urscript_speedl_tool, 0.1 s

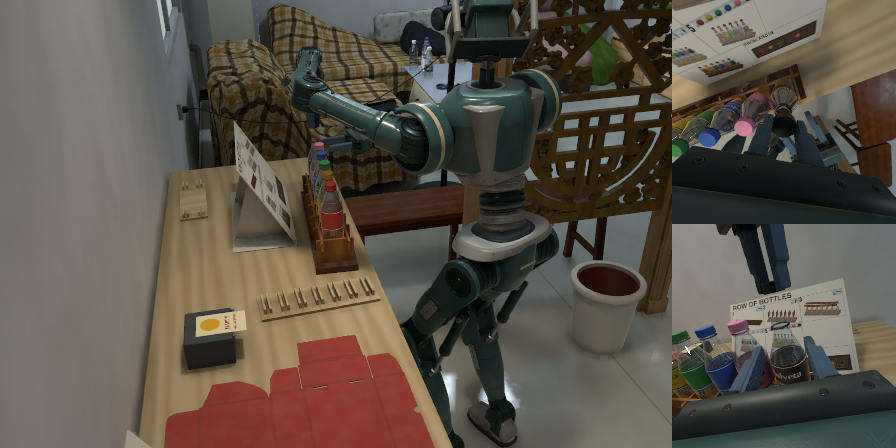R -51 765 1933, -94 0 -34, -34 0 94, 54. L -97 682 1918, 0 100 0, 42 0 91, 30. Base. Camera 971, -2 48 88, 100 4 0

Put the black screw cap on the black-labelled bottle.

speedl(in_tool([-0.004, -0.006, 0.112, 0.00, 0.00, 0.00]), a=5) # right
rq_move(129) # right
speedl(in_tool([0.000, 0.000, 0.000, 0.00, 0.00, 0.00]), a=5) # left
rq_move(255) # left
set_base([0.000, 0.000, 0.00])
